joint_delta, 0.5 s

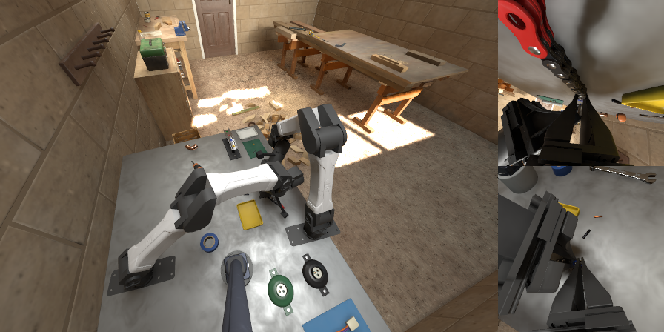R joints 4 26 110 70 55 52, 293 -157 47, -39 54 -75, 82 57 -1, 3. L joints 76 54 55 68 134 88, 265 -162 14, 68 12 -72, -22 98 -4, 11. Camera -86 -18 640, 62 -15 -77, -23 -97 0

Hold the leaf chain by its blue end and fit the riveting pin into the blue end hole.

R503499504496501499497 L500500500500500500499
